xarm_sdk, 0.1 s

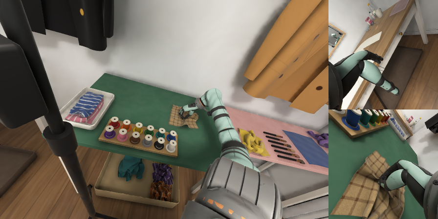R 330 -657 12, -6 -3 -100, 87 49 -6, 0, tips 12 37 102, 14 47 104, 4 45 103. L 666 221 168, 0 0 -100, -99 -16 0, 81, tips 13 10 103, 18 -89 104, 3 -89 105. Base. Head -55 30. Camera 211 -74 497, 31 -71 -63, -78 -57 26
right.set_servo_cartesian([329.6, -657.4, 11.8, -176.4, 0.0, 119.7])
right.set_gripper_position(0)
right.move_thumb(11.8, 36.6, 101.9)
right.move_index(13.8, 46.6, 104.1)
right.move_middle(3.5, 44.7, 103.4)
left.set_servo_cartesian([665.8, 221.1, 168.1, 179.9, -0.2, -80.7])
left.set_gripper_position(850)
left.move_thumb(12.7, 10.3, 103.3)
left.move_index(17.8, -89.0, 104.3)
left.move_middle(3.4, -89.5, 105.3)
base.move(0.0, 0.0, 0.0)
head.move(-55.1, 29.9)

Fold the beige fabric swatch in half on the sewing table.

right.set_servo_cartesian([329.6, -659.0, 8.8, -176.2, 0.0, 119.7])
right.move_thumb(15.3, 54.8, 92.7)
right.move_index(16.8, 31.6, 98.1)
right.move_middle(3.7, 38.9, 101.3)
left.set_servo_cartesian([666.3, 220.3, 167.9, 179.9, -0.1, -80.7])
base.move(0.1, 0.0, 0.0)
